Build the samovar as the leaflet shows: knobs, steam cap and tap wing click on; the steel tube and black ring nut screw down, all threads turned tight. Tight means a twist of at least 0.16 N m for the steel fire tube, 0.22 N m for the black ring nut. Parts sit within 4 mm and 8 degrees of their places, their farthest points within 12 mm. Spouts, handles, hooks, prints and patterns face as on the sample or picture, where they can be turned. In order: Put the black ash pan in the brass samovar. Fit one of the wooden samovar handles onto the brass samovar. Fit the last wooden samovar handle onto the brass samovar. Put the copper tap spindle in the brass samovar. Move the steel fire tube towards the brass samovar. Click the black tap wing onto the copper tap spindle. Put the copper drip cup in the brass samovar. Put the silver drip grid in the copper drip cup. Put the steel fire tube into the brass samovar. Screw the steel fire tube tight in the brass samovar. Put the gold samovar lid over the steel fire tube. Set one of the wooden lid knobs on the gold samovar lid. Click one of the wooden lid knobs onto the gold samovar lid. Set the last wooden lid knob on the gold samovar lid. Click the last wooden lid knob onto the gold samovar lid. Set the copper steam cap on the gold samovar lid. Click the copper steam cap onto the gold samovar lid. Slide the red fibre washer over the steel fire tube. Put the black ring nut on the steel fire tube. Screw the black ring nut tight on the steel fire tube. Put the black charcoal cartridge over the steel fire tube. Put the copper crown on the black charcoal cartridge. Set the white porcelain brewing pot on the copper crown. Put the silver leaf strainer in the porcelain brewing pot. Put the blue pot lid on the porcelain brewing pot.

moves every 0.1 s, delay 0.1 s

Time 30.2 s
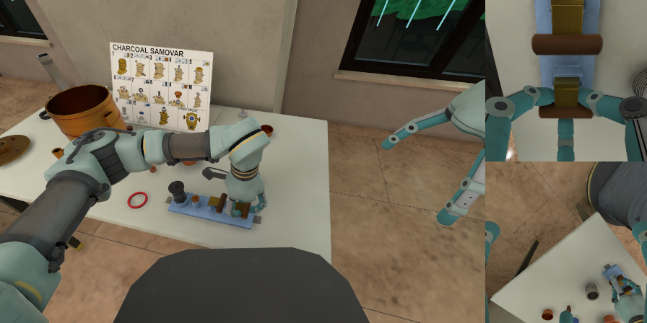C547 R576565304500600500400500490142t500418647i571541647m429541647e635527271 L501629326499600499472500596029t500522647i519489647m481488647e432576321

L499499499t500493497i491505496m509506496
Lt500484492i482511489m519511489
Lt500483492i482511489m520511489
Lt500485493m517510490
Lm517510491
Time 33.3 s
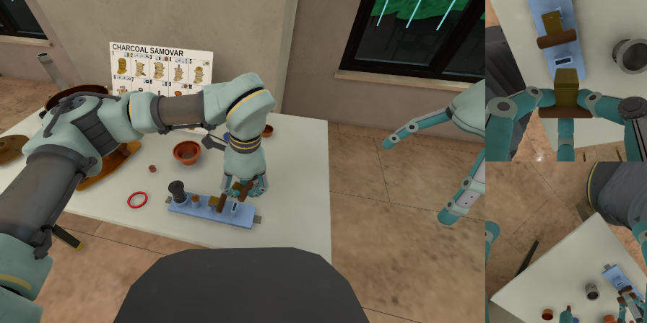C547 R576565304500600500400500490142t500418647i571541647m429541647e634527271 L501607326499600500499500600023t500520646i517490646m483490646e432560324

L499470499500520500500
L499474499500518500500
L499477499500515500500
L499484499500511500500
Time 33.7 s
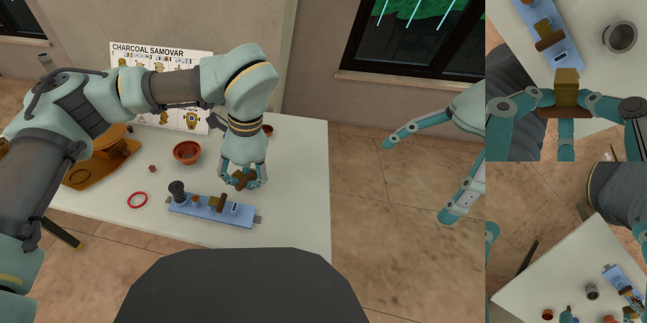C547 R576565304500600500400500490142t500418647i571541647m429541647e634527271 L501597326499600500523500597023t500520646i517490646m483490646e432550324

L499488499500507500500
hold
hold
hold
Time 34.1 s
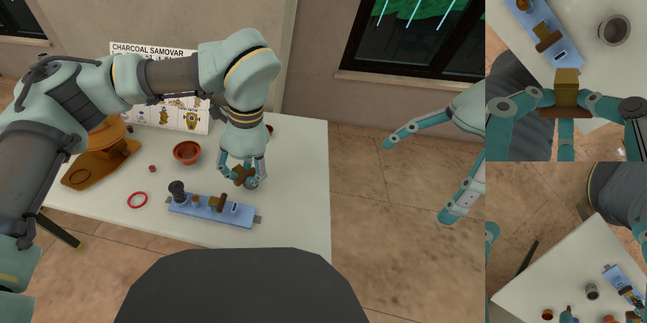C547 R576565304500600500400500490142t500418647i571541647m429541647e634527271 L501594326499600500531500595023t500520646i517490646m483490646e432546324

hold
B501506498
B503517495
B506531491
B508543488
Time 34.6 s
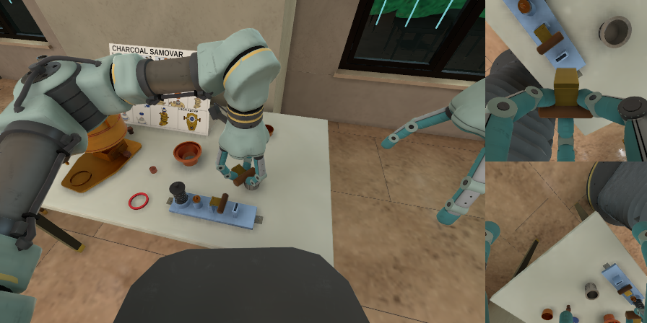C547 R576565304499600500400499491142t500418647i571541647m429541647e633527272 L500594326498600500531500595023t500520646i517490646m483490646e431546323

B510553485
L497499499500500499500 B512560483
B513564481
B513566481
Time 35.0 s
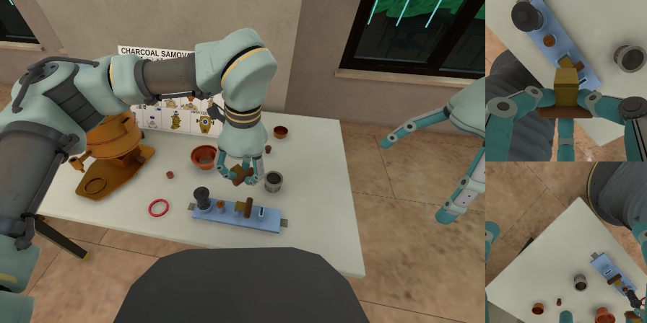C547 R576565304500600500400500490142t500418647i571541647m429541647e634527272 L500594326499600500531500595023t500520646i517490646m483490646e431546324

B513565481
L500498499 B513561482
Li484513490m515511492 B511555483
B509547486
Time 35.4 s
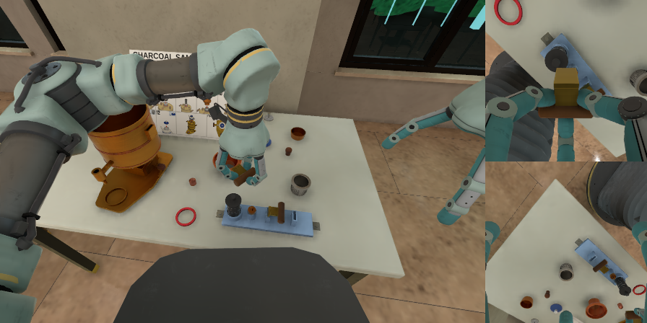C547 R577565304500600500400500490142t500418647i571541647m429541647e638527272 L501594326499600500531500595023t500520646i517490646m483490646e435546323

B507537489
B505525493
B502512497
B501508498
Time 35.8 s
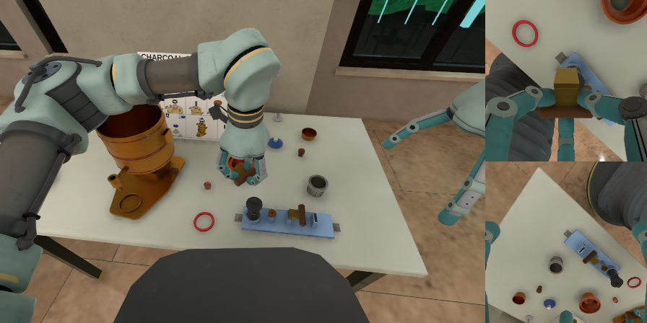C547 R577565304501600500400501491142t500418647i571541647m429541647e637527271 L501594326500600500531500595023t500520646i517491646m483490646e435546323

B502514496
B504527491
B505540488
B506552486
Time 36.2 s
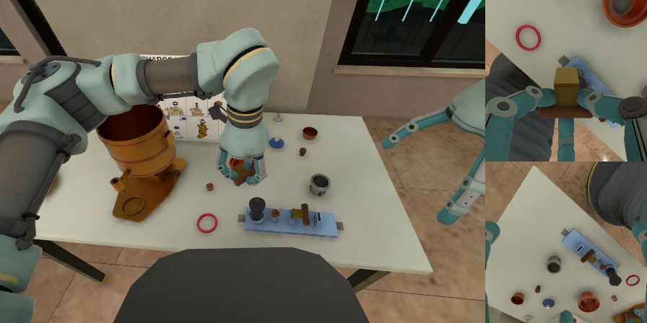C547 R576566304499600500400499491142t500418647i571541647m429541647e632527272 L500593326498600500531500595023t500520646i517491646m483490646e429546324

B508560484
B509564481
B509566480
B509566481
